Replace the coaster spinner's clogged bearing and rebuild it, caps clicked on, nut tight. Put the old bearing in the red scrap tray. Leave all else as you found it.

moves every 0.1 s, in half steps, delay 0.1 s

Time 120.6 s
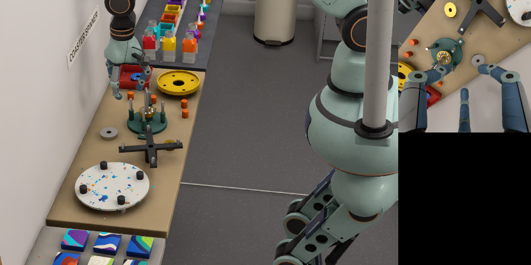C535 R456730622500600500402500481059t500463647i532519646m467519646e529620624

R463558477499534501500
R466566477500532500500
R475568485500522500500
R489562494499510501500
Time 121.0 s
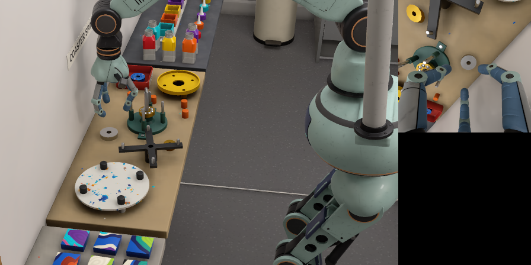C535 R448742617500600500400500507059t500463647i532519646m467519646e521633622

R497538500
hold
hold
hold
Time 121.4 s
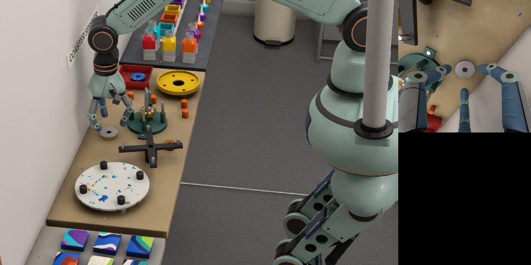C535 R446751617500600499401500512059t500463647i532519646m467519646e518639621

hold
R500522500
R499542501503502500500
R499546501
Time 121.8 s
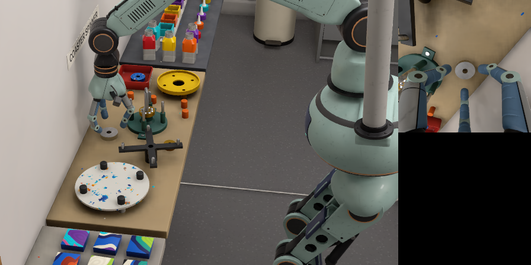C535 R446754617500600500401500512059t500463647i532519646m467519646e518639621

R500534500500500500500
R500518500
hold
hold
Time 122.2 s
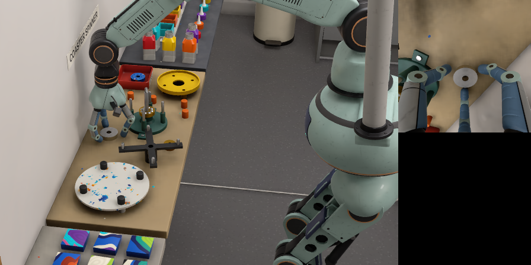C535 R446760617500600500401500512059t500463647i532519646m467519646e516644621

R500502500
Rt500507499i495497500m505498500
R500500500t500513499i490494500m510494500
Rt500512500i490494500m510494500
Rt500504500i494497500m509495500
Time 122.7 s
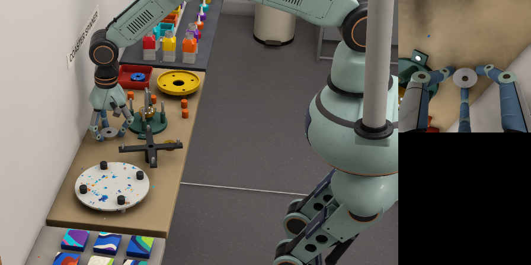C535 R446760617500600500401500512044t500472646i526515647m473516646e516644621

Ri497498499m502499499
Rt500507497i491495496m509495496
Rt500513495i485491493m514492493
Rt500514495i483491493m516491493
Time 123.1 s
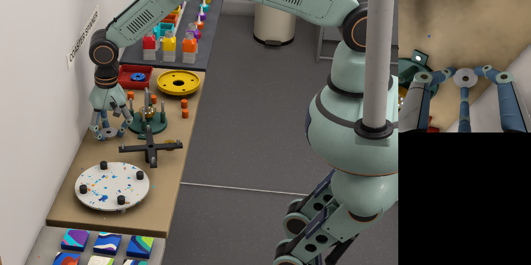C535 R446760617500600500401500512041t500473647i525514647m475515646e516644621

R501496501t500513495
R506476503500494500500
R512450508500488500500i484491493m515490493
R523426514501480501500
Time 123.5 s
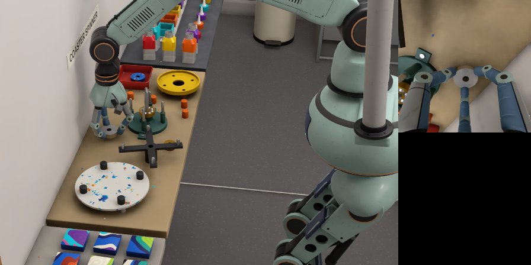C535 R447757617500600500400500509040t500474646i525514646m475515646e517643621

R535412520500470500500
R540412523500466500500
R540418523500464500500
R540426523501464499500
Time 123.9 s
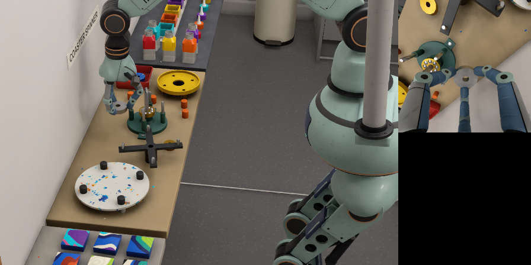C535 R454739622499600500401499488040t500473646i525514646m475514646e524627624

R540432523501466499500
R540438523501466499500
R539442522500464500500
R537454523500464500500
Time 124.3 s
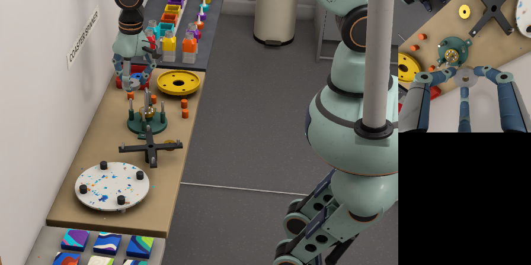C535 R462725627499600500407499462040t500473646i525514646m475514646e535614626

R537468523501468499500
R532490520500472497500
R522514512500478497500
R512536508501488499500
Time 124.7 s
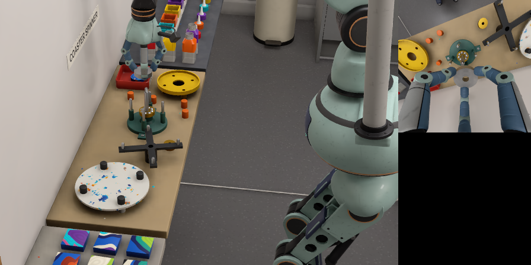C535 R470720631500600500419500442040t500473646i525514646m475514646e542607628

R506548503500496500500
R501532501500498500500
hold
R500498500
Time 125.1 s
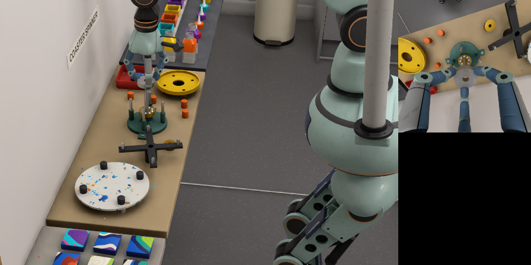C535 R471727632500600500421500438040t500473646i525514646m475514646e539610629

hold
R500502500
R500516500
R499530501
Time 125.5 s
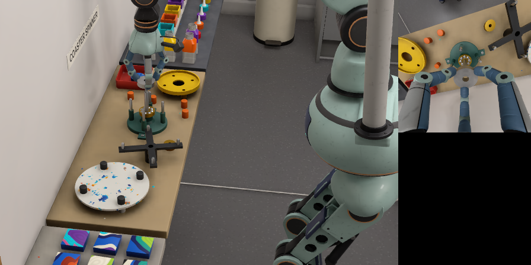C535 R471728632500600500421500438040t500473646i525514646m475514646e539610629

R499536501
R499540501
R500550500
R500560500
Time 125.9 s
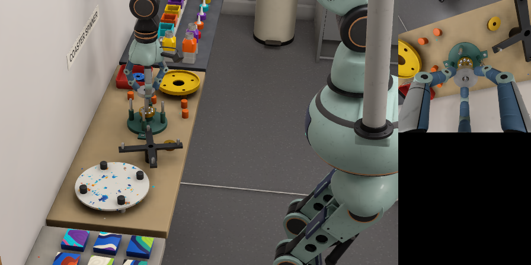C535 R471736632500600500421500438040t500473646i525514646m475514646e536613629

R500558500
R500548500
R500526500
hold
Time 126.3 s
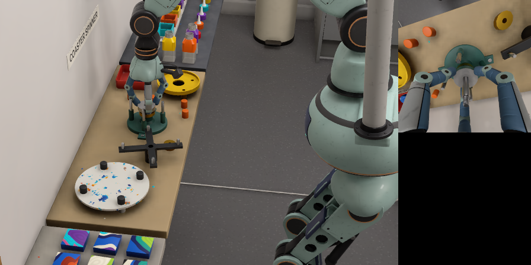C535 R471748632500600500421500438040t500473646i525514646m475514646e530620630

hold
Rt500509496i488494495m512493495
R500500500t500503499i496498499m504498499
Rt500499500i501500500m499500500
Rt500497500i503501500m497501500
Rt500495500i504502500m496502500
R500496500t500490500i507505500m493504500
R500472500t500492500i505504500m496503500
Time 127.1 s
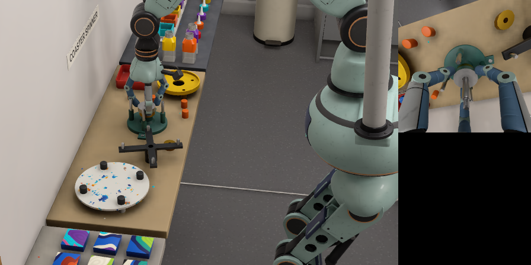C535 R471748632500600500421500438047t500470646i528515646m472516646e530620630

R501446501t500496500i503502500
R505426506500496500500
R509418516500492500500
R517426536500482500500
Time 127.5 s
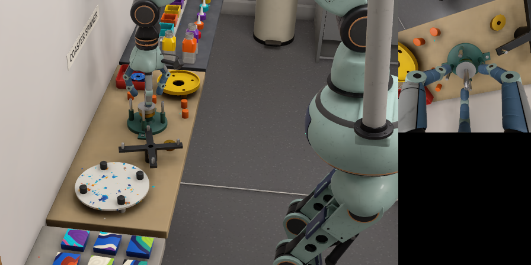C535 R471738633500600500422500438059t500462646i532519646m468519646e535614629

R526448555500474500500
R530468565500468500500
R531482569500466500500
R531492569501466499500
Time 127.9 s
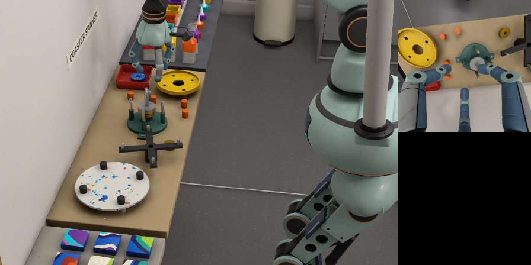C535 R476725643499600500434499425058t500463646i532518646m468519646e543607634

R531500569501466499500
R530506568501466499500
R531512569501466499500
R531516569503468500500
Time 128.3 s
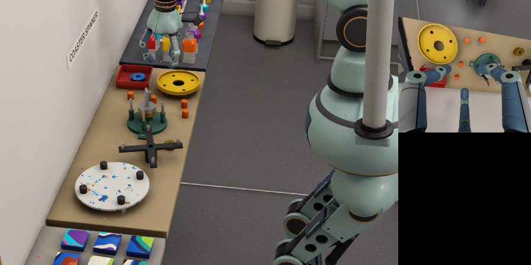C535 R483725658500600500456499410058t500463646i532518646m468519646e547605640

R531520569501466501500
R530528565500468500500
R526536558501472499500
R515540537503482500500
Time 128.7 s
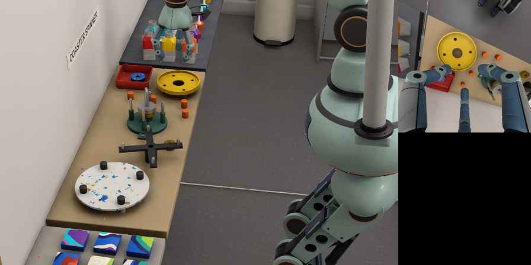C535 R489729672499600499479499402058t500463646i532518646m468519646e547606647

R506538516501492501500
R503526503
hold
R500500500
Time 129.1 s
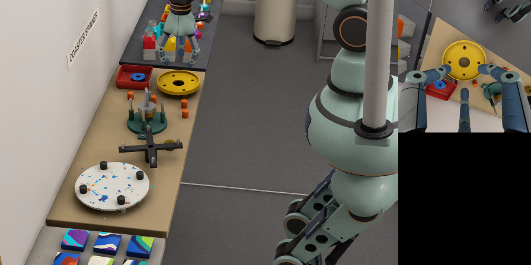C535 R491737678499600500488499401058t500463646i532518646m468519646e545610650

hold
hold
R499502501501500499500t500488500i511506500m489506500
R499508501t500476500i521512500m479512500
R499524501t500466500i529517500m470517500
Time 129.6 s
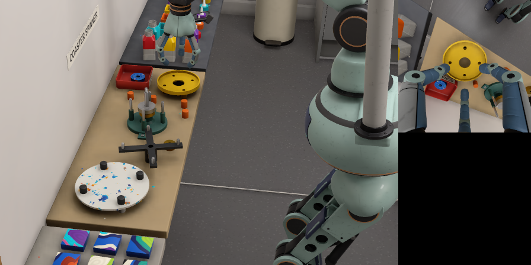C535 R491737678500600500488500401071t500456647i538521647m463522647e545610650

R499540501499500499500t500467500i528516500m472516500
R500550500i520512499m480511499
R500556500i510506499
R500552500
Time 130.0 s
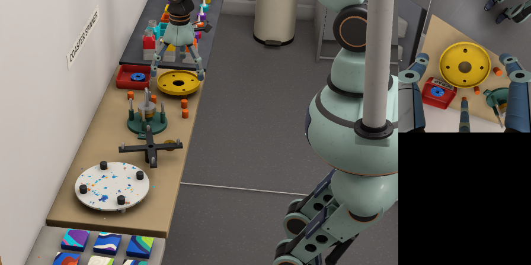C535 R491746678500600500488500401142t500418647i570540647m430540647e541615652

R499540501
R500530500
R500522500
hold
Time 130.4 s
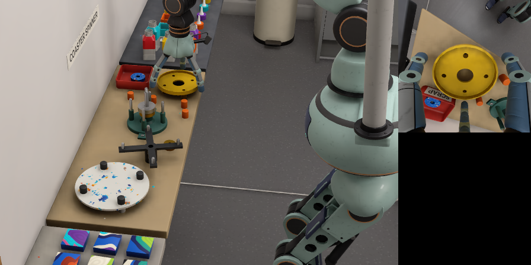C535 R491755678500600500488500401142t500418647i571541646m429541646e536620654

R500502500
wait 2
Rt500506500i495497500m506497500
Rt500512500i489494500m511494500
Rt500511500i490494500m511494500
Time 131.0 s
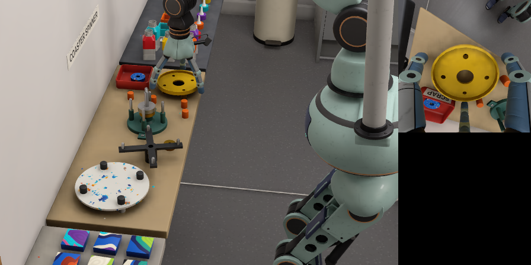C535 R491755678500600500488500401142t500419647i570540647m430540647e536621655

Rt500509500i491495500m510494500
Rt500506500m506497500
Rt500498501i496498501m504498501
Rt500503502i488494502m512493502
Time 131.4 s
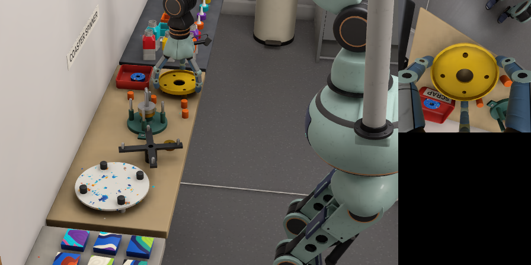C535 R491755678500600500488500401123t500430647i561535646m440534646e536621655

Rt500510502i480489502m520489502
R499496499t500513502i479489502m521489502
R497472494500502500500t500513502
R495442486501504501500
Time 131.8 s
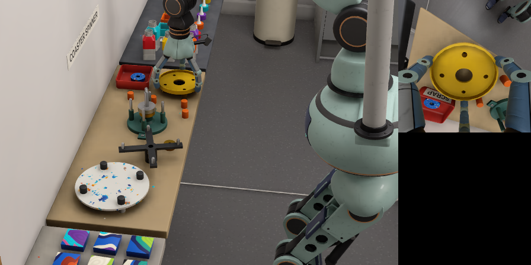C535 R491755678500600500488500401121t500429648i559533647m441533647e536621655

R486420467501510501500
R478414447500516500500
R470420432497522500500
R465430423497524500500
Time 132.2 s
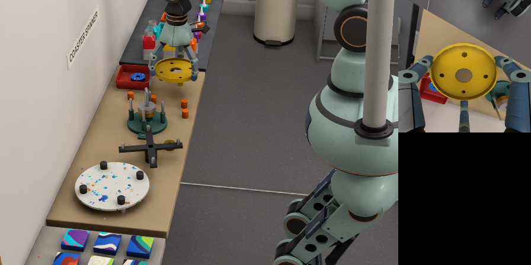C535 R488740671499600501480501402121t500429648i559533647m441533647e542611648

R461438416499526499500
R461446413499526499500
R459454408497528500500
R459468408497528500500
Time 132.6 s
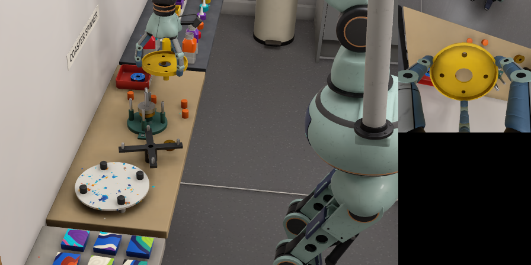C535 R480726653500600501462500408121t500429648i559533647m441533647e545606638

R460486412500528500500
R465506423500524500500
R477528451499516501500
R490542477i481489501m520489501
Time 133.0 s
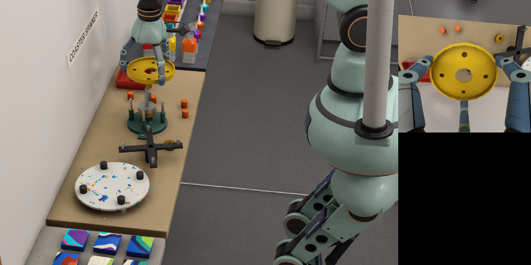C535 R472722635500600501444501417121t500429648i559533647m441533647e542607630

R497530494
R500510500
hold
hold
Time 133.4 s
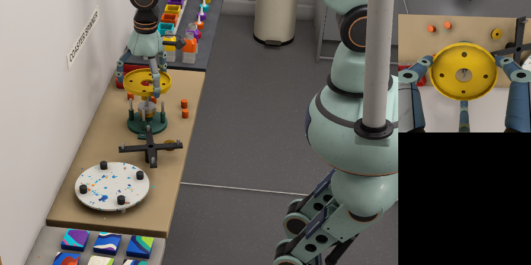C535 R471728632499600500442500419121t500429648i559532647m441532647e539610629

R497504500499500499500
R493512498
R494522497
R499528499
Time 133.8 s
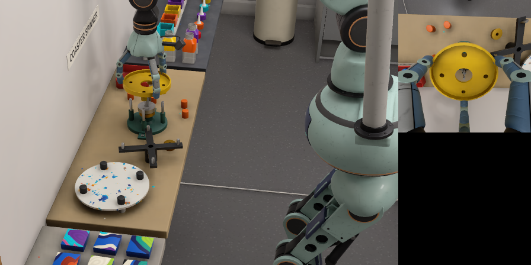C535 R470729632500600500442500419121t500429648i559532647m441532647e538611629

R500532500
R500536500m519488501
R500540500
R500546500
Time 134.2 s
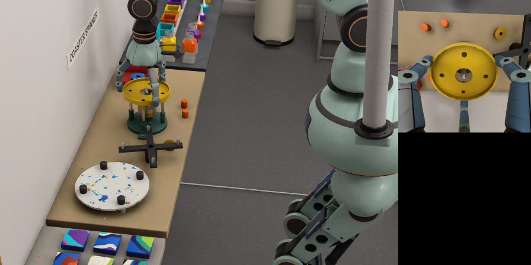C535 R470736631500600500442500419121t500429648i559532647m441532647e535615629

R500538500
R500528500
R500514500
hold
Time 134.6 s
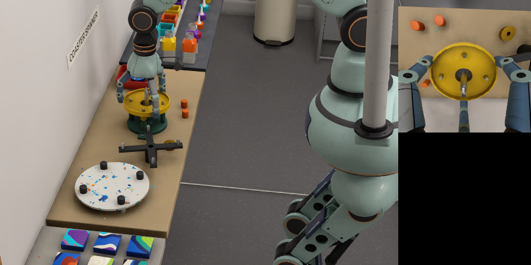C535 R470744631500600500442500419121t500429648i559532647m441532647e531619629

R500502500
hold
Rt500512502i482489501
Rt500509502i486491502m515492502
Rt500503502i496498503m505498503
Rt500494500i502503502m495505502
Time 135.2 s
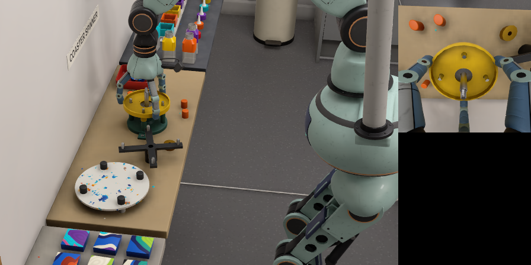C535 R470745631500600500442500419122t500428648i560532647m441532647e531619629

Rt500492499i507506500m492507500
Ri508506499m492506499
Rt500495499i509506498m493505498
R500500500t500496499
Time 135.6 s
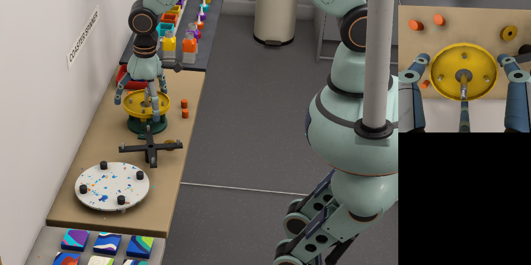C535 R470745631500600500442500419140t500420647i567538648m433539648e531619629

hold
R500496500t500499500
R500474500t500501500
R500454500
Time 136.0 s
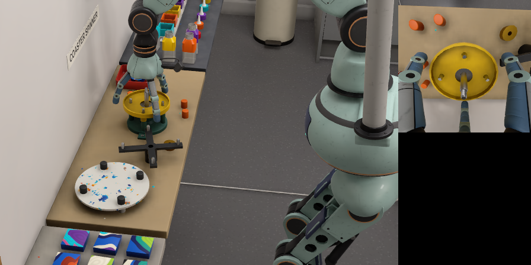C535 R470744631500600500442500419142t500417646i571541647m430541647e531619629

R500448500
R500460500
R500476500
hold
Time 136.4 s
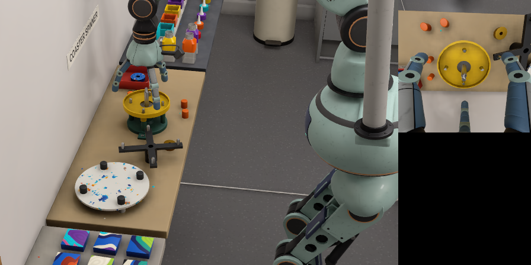C535 R470735631500600500442500419142t500418646i571541647m430541647e535614629

hold
hold
R511484503500506500500t500512500i489494500m510494500
R524470508500514500500
R540472515500524500500t500511499i491495499m509494499
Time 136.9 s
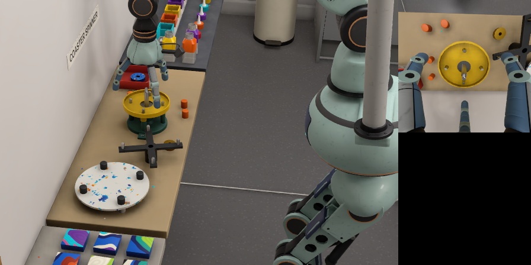C535 R471733632500600500440500420141t500422647i568539647m432539647e536613629

R553486519500530500500t500507500i492495499m508495499
R557500521500534500500t500505500i491494500m509494500
R560512521499536499500t500505500i490494500m510494500
R560524521499536499500t500506500i489494500m511494500
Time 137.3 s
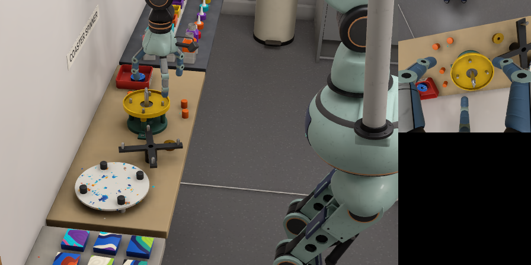C535 R481730635499600500425499434112t500434647i555532647m445532647e544606631

R560538521501534499500t500507500i490494500m510494500
R553562519501530499500t500508500i490494500m511494500
R540578515500524500500t500508500i490494496m511494496
R525578510499516499500t500509500i490494492m510494492
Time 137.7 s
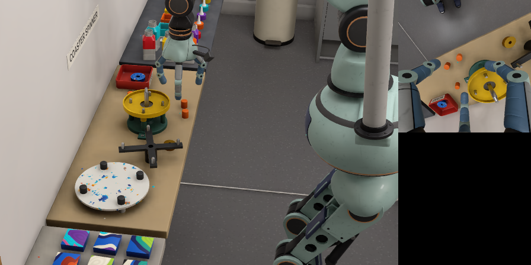C535 R493738640500600500411500455087t500443647i543524647m458524647e545605633

R510564505t500509500i488493487m512493487
R501538501t500511497i489494490m510494490
R500512500501500501500t500512492i490495494m509495494
Rt500512489i492496498m507496498
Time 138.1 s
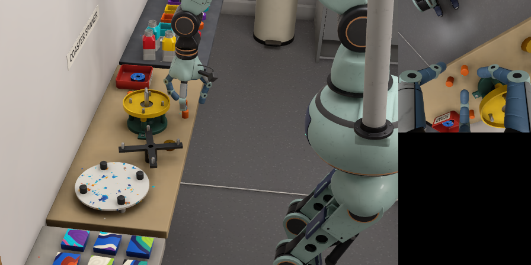C535 R497752641500600499408500461056t500455646i528516635m473516635e538612635

Rt500511489i495497499
Rt500510494
Rt500507497
Rt500506499
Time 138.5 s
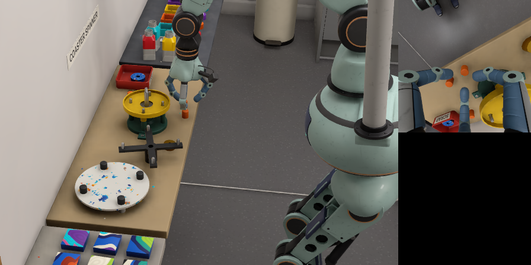C535 R497752641500600500408500461036t500470633i521512633m479512633e538612635

Rt500495503i498499500m502499500
Rt500496501i495497497m505497497
R500504500t500503499i501500500m500501500
R500522500i502501501m498501501
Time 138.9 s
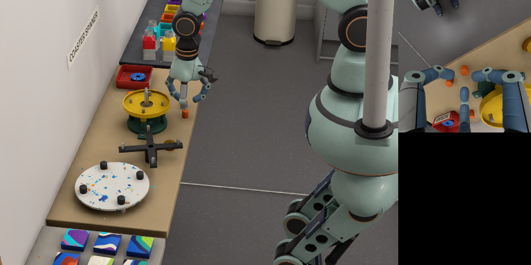C535 R497752641500600500408500461032t500470635i519511632m481511632e538612635

R500540500
R500544500
R500534500
R500518500
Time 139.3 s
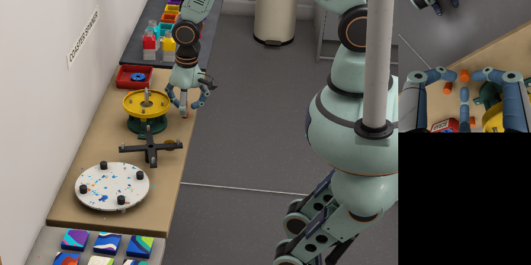C535 R497758641500600500408500461031t500476633i520512633m480512633e534616636

hold
hold
hold
Rt500505500i495498500m505498500
hold
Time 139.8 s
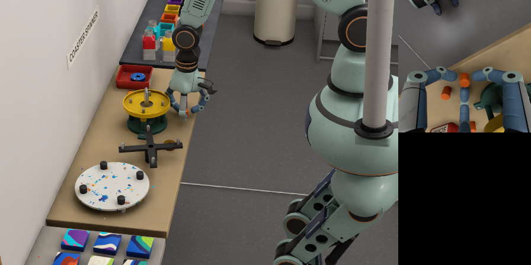C535 R497761641500600500408500461031t500476632i520512633m480512633e532618636

Rt500504500i495497500m505497500
Rt500503500i496497500m505497500
Rt500503500i496497500m504497500
Rt500504500i495497500m505497500
